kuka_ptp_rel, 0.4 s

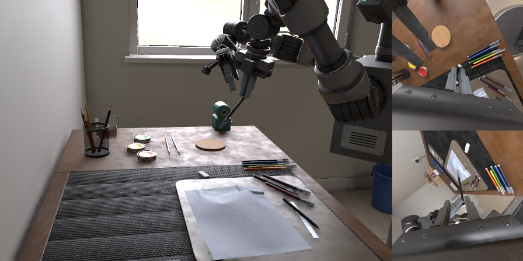R joints 102 -13 -77 49 -66 57 -20, 458 225 249, -56 69 -46, -5 -58 -81, 33. L joints -21 139 57 137 -61 32 -88, 386 258 230, 24 -7 -97, -97 2 -24, 7. Torso joints 520. Camera -126 1285 469, 53 -79 -31, -82 -57 4

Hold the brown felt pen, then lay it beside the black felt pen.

R: PTP_REL {A1 0.04, A2 -0.06, A3 -0.08, A4 -0.11, A5 0.03, A6 0.08, A7 -0.01}
L: PTP_REL {A1 0.90, A2 1.82, A3 1.63, A4 -2.13, A5 1.37, A6 -2.17, A7 -5.72}
L: GRIP(0.5)
